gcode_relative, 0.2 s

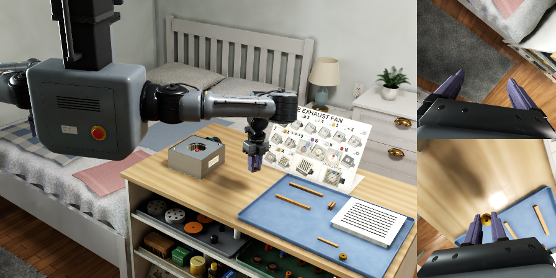R 383 -481 114, 1 -1 -100, 66 -75 1, 22. L 331 401 181, 1 0 -100, 0 -100 0, 94. Base. Camera -1196 -618 1004, 88 18 -44, 21 -98 2

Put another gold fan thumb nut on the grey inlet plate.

T1 G91 G1 X35.0 Y32.3 Z5.9 A0.0 B0.0 C4.4 S0.5
